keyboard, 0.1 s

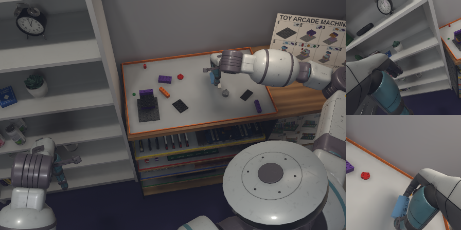R 194 1103 950, 1 100 2, -9 -2 100, 36, tips 21 19 153, 21 96 154, 9 56 78. L -370 908 406, 0 100 0, 48 0 -88, 119, tips 21 14 152, 30 -130 154, 6 -130 154. Camera 1183, 0 83 55, 100 0 0

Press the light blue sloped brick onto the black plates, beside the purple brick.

R> a14 r1 s5 q4 x15
